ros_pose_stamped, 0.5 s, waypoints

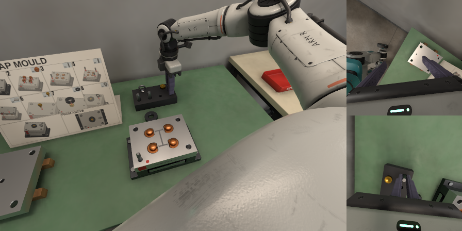R 584 -334 63, 0 -1 -100, -98 21 0, 15. L 370 330 271, 0 0 -100, 93 36 0, 128. Base. Head -34 50. Camera 133 -43 526, 53 -36 -77, -56 -83 0
right_pose: {position: {x: 0.5841, y: -0.3338, z: 0.0627}, orientation: {x: 0.628, y: -0.778, z: 0.003, w: 0.002}}
right_gripper: {position: 0.0149}
left_pose: {position: {x: 0.3699, y: 0.3304, z: 0.2709}, orientation: {x: 0.564, y: 0.826, z: 0.001, w: 0.002}}
left_gripper: {position: 0.1280}
base: {forward: 0.0000, left: 0.0000, turn_left: 0.000}
head: {pan: -0.598, tilt: 0.880}

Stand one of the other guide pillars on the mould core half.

right_pose: {position: {x: 0.5744, y: -0.3161, z: 0.1246}, orientation: {x: 0.684, y: -0.730, z: 0.004, w: 0.001}}
right_gripper: {position: 0.0000}
left_pose: {position: {x: 0.3698, y: 0.3304, z: 0.2709}, orientation: {x: 0.564, y: 0.826, z: 0.001, w: 0.002}}
head: {pan: -0.596, tilt: 0.880}
